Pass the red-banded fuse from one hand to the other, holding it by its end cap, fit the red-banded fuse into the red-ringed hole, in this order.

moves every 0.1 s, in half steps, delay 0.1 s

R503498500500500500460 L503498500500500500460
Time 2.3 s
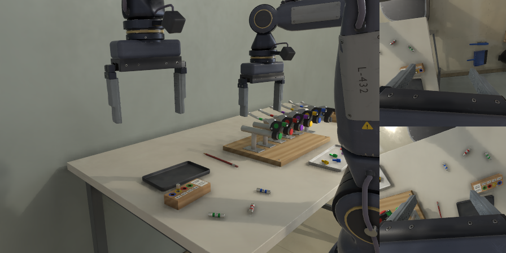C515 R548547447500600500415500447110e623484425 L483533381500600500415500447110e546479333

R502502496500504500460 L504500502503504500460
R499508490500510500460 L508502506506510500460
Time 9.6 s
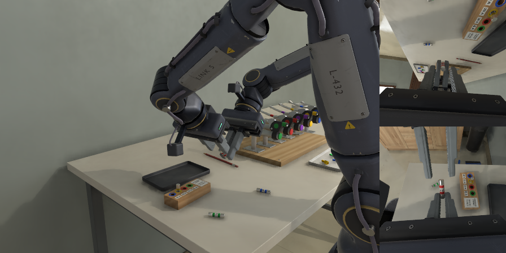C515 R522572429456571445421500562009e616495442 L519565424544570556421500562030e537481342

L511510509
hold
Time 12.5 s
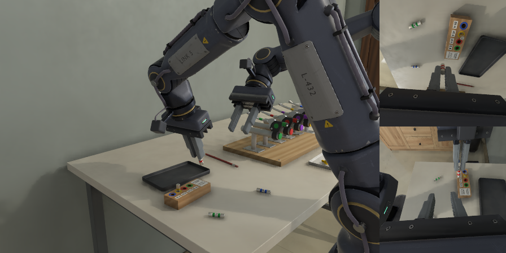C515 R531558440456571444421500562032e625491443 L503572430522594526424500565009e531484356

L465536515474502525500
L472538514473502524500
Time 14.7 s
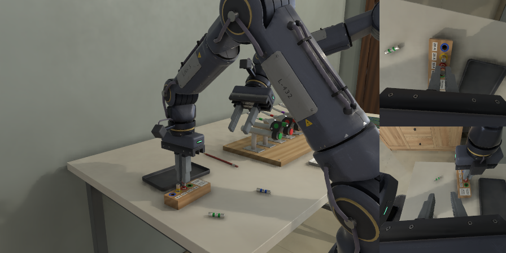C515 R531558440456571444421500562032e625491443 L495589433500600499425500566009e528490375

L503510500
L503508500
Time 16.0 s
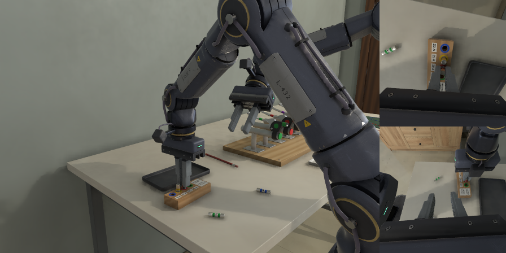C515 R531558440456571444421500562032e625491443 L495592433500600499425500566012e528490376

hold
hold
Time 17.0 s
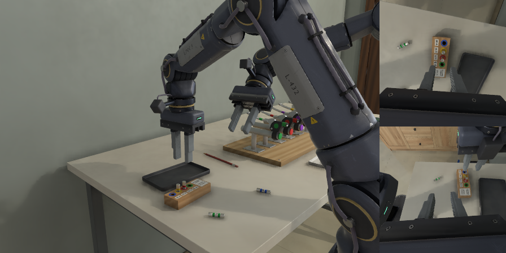C515 R531558440456571444421500562032e625491443 L495571433500600499425500566030e532485369

L503470500
L503486500
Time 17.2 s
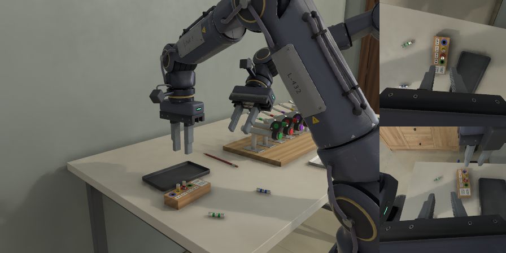C515 R531558440456571444421500562032e625491443 L495567433500600499425500566030e532485368

hold
hold
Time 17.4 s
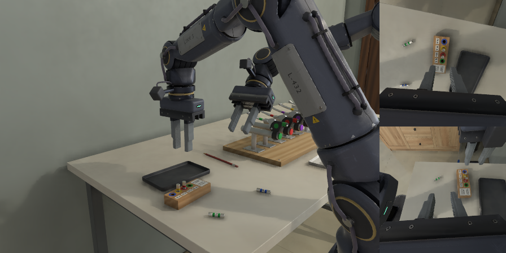C515 R531558440456571444421500562032e625491443 L495567433500600499425500566030e532485368

hold
hold
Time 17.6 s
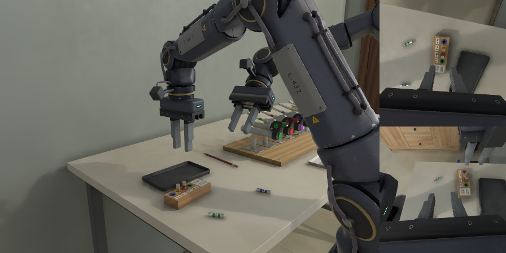C515 R531558440456571444421500562032e625491443 L495567433500600499425500566030e532485368

hold
hold
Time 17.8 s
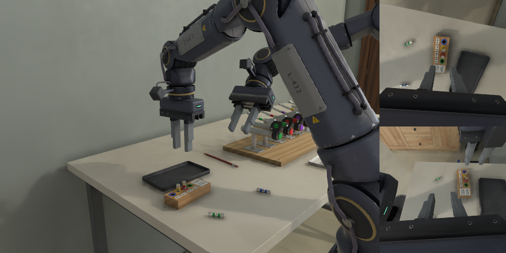C515 R531558440456571444421500562032e625491443 L495567433500600499425500566030e532485368

hold
hold
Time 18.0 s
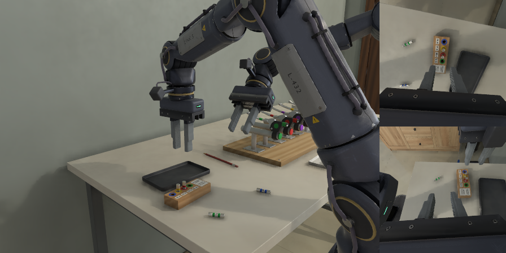C515 R531558440456571444421500562032e625491443 L495567433500600499425500566030e532485368

done
